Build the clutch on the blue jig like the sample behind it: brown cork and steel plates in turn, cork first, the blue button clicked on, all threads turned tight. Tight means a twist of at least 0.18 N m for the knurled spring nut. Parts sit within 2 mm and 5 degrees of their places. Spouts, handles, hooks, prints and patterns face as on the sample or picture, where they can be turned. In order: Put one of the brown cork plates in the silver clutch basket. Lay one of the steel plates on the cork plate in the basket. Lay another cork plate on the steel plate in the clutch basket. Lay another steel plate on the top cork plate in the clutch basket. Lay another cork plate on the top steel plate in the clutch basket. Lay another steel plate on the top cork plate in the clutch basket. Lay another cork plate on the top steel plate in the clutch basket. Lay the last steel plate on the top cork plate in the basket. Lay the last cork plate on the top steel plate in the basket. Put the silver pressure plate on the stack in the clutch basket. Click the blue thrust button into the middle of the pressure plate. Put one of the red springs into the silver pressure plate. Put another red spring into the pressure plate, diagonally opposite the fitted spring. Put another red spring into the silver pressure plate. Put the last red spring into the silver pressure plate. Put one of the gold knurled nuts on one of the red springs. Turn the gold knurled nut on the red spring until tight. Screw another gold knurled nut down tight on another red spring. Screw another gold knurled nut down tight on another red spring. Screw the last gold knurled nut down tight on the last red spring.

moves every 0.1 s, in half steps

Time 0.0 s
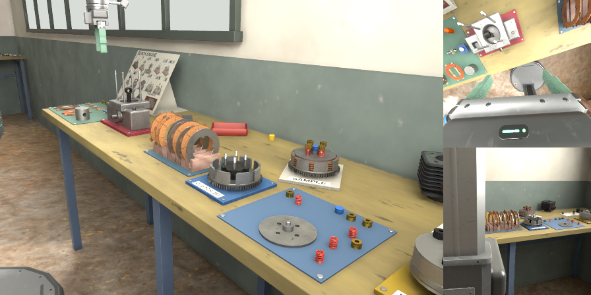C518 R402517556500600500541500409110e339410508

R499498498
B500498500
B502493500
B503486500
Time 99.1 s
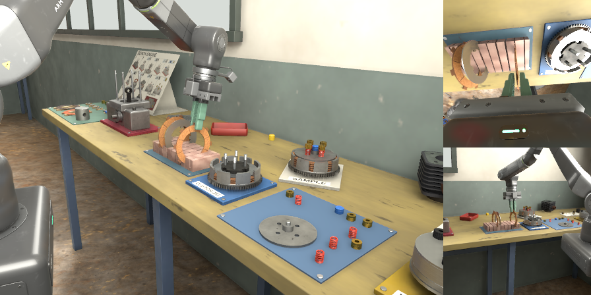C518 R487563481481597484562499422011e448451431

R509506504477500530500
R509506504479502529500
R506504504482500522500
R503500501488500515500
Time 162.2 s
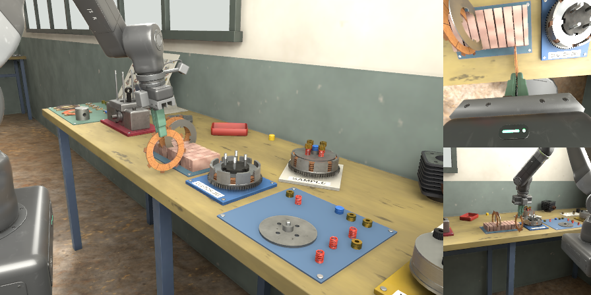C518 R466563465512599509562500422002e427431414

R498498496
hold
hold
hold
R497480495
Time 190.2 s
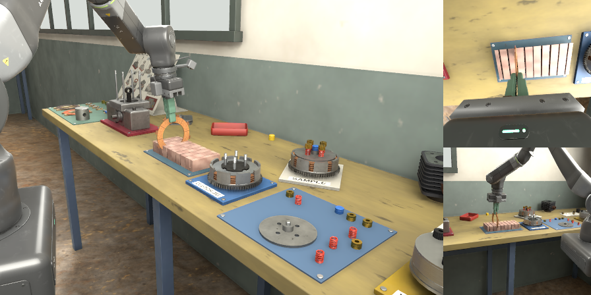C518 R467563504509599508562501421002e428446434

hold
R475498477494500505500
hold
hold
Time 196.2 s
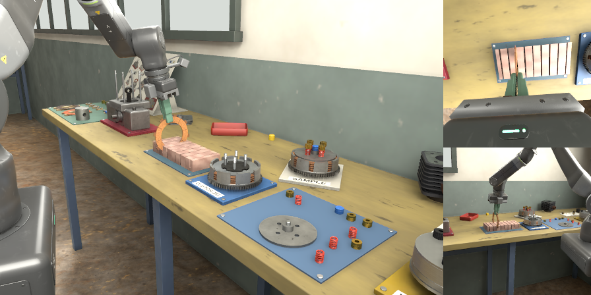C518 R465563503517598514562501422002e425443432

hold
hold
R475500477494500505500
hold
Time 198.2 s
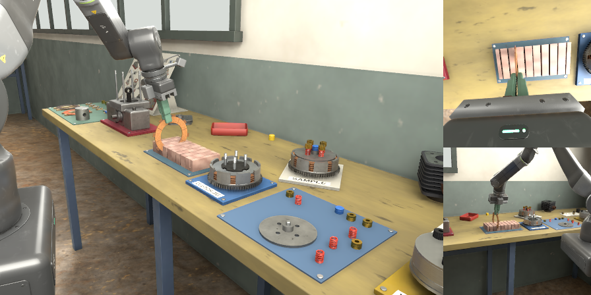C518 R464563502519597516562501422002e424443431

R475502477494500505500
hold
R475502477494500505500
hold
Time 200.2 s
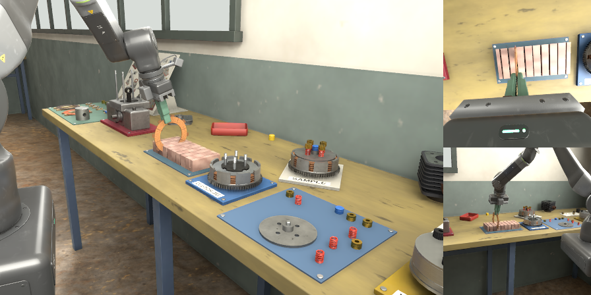C518 R464563502522596519562501422002e423442430

hold
hold
hold
R475502477494500505500
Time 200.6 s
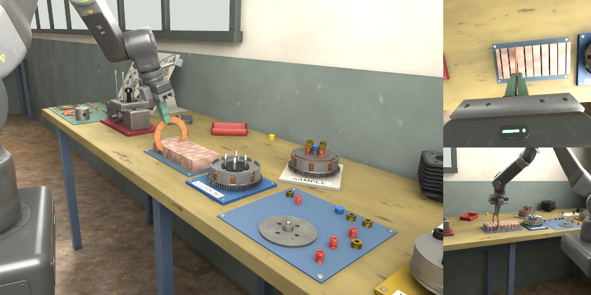C518 R463563502523596519562501422002e423442430

hold
R475502477493500504500
hold
hold
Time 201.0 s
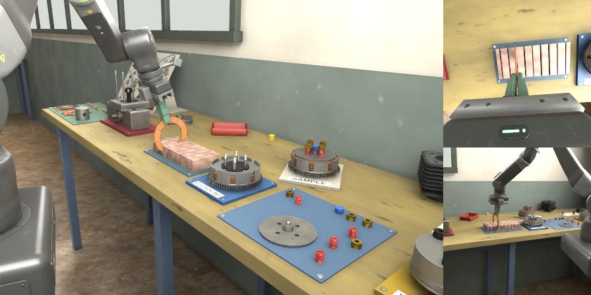C518 R463563502523595519562501422002e423442430

R475502477494500505500
hold
R475502477494500505500
hold
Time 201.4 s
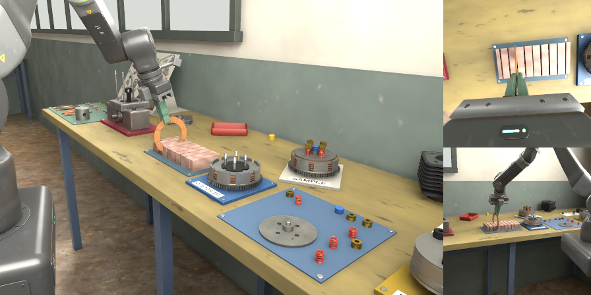C518 R463563502524595520562501422002e422442430

R476502479494500505500
hold
hold
R476502479494500505500
hold
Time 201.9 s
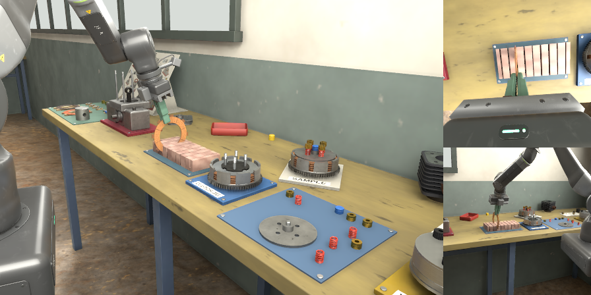C518 R463563502524595520562501422002e422441430

R475502477496500504500
hold
hold
hold
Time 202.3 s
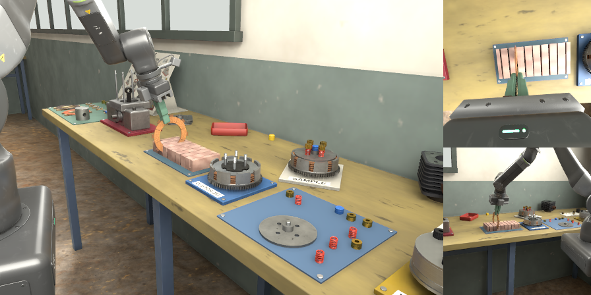C518 R463563502525595521562501422002e422441430

hold
hold
R475504477493500504500
hold
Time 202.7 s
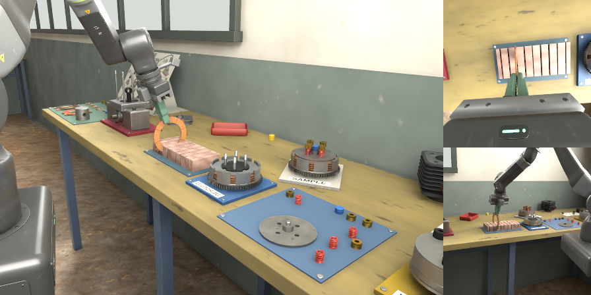C518 R463563501525594521562501422002e422441430

hold
hold
R475504477494500505500
hold
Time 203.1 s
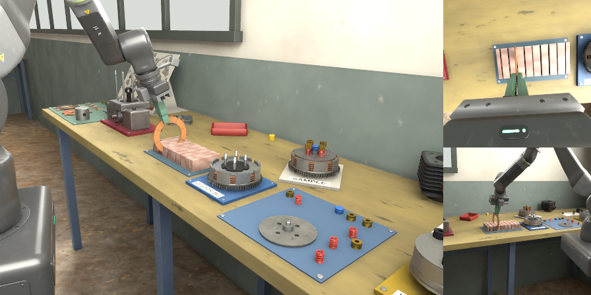C518 R463563501526594521562501422002e422441430

R475504477494500505500
hold
R475504477494500505500
hold
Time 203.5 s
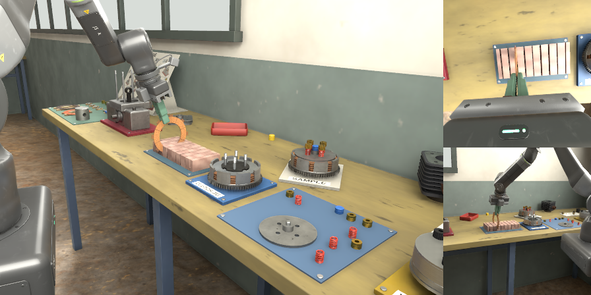C518 R463563501526594522562501422002e422441430

R475504477494500505500
hold
R475504477494500505500
hold
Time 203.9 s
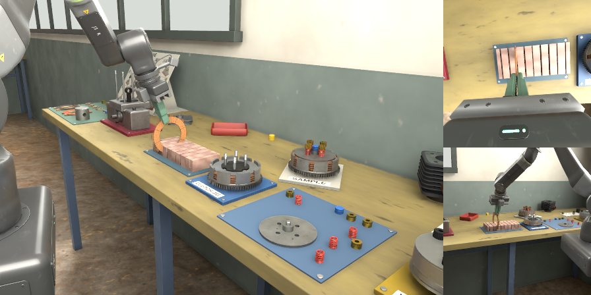C518 R463563501526594522562501422002e422441429

hold
R475504477492500506500
R475502477491500509500
hold
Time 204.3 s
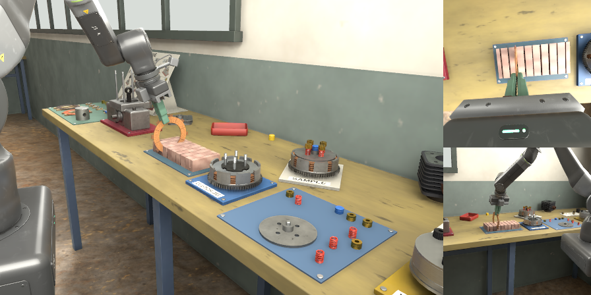C518 R462563501526594522562501422002e422441429

hold
hold
R475504477494500505500
hold
hold
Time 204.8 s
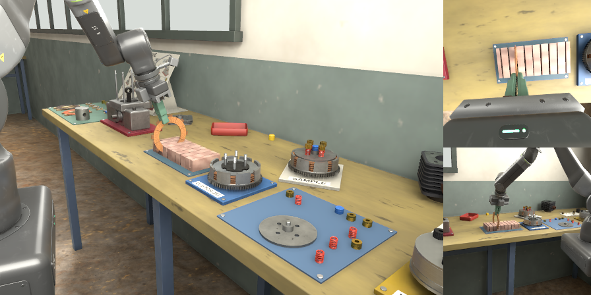C518 R462563501526594522562501422002e422441429

hold
hold
R475504477494500505500
hold
hold
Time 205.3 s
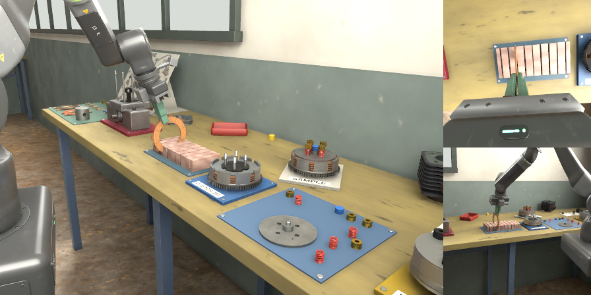C518 R462563501526594522562501422002e421441429

R475504477494500505500
hold
hold
R475504477493500504500
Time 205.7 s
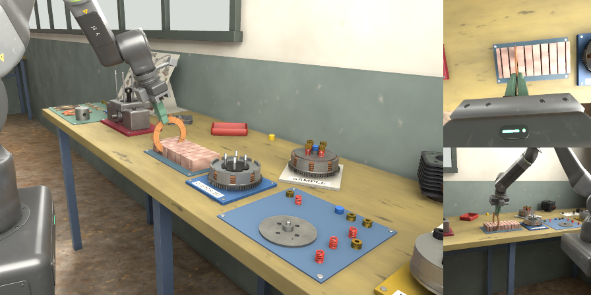C518 R462563501527594522562501422002e421441429

hold
hold
hold
hold
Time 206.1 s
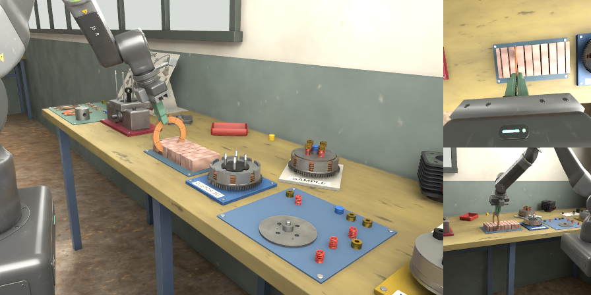C518 R462564501527594522562501422002e421441429

R486502485496500502500
R494500492499500498500
R497498495
R498498496500500500510
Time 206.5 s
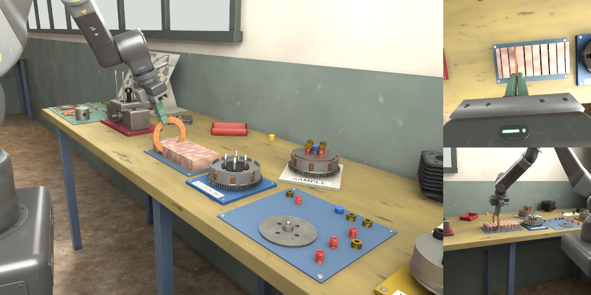C518 R462563501528593522562500422002e421441430

R496498497500500500509
hold
hold
hold
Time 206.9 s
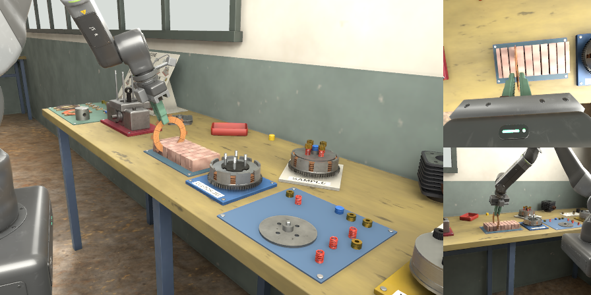C518 R462563501528593523562500422011e421441430

hold
R502500499
R504498500496500504500
R506496499490500512500
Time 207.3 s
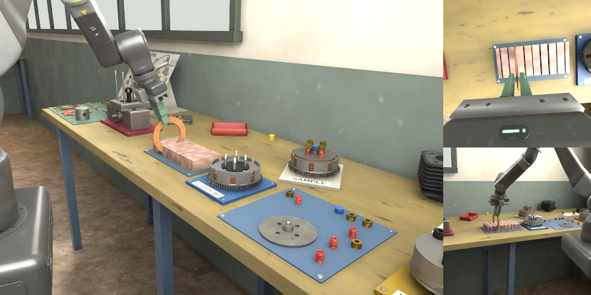C518 R462564501528594522562500421011e422442430

R508496503485500519500
R510494506481500525500
R508494507477500530500
R508492507478500531500
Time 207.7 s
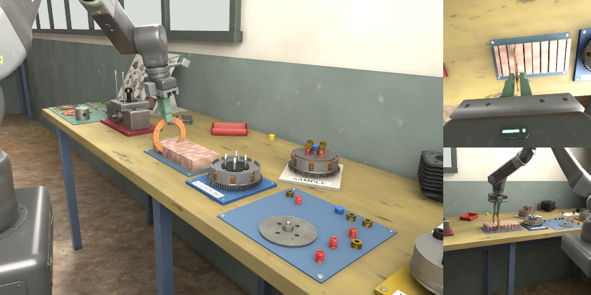C518 R464563502510599508562500421011e427445433

R508496507478500531500
R512498505477500530500
R510502506477500530500
R510504506477500530500
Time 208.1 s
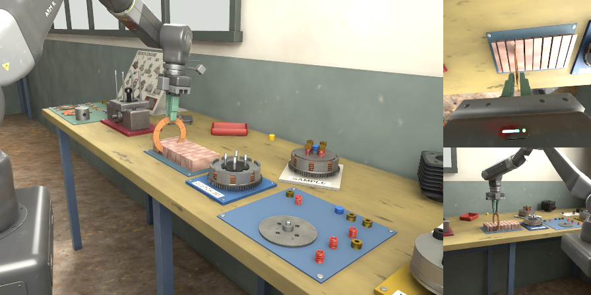C518 R466562504488599491562500421011e435456440

R509506504477500530500
R509504504479500529500
R508502503482500522500
R504500500488500515500
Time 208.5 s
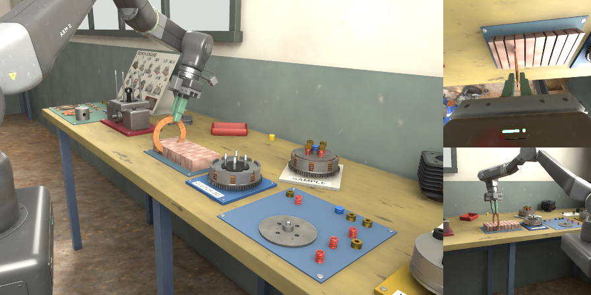C518 R469564506469592475562500422011e443470448

R499500498493500508500
R499498498
hold
hold
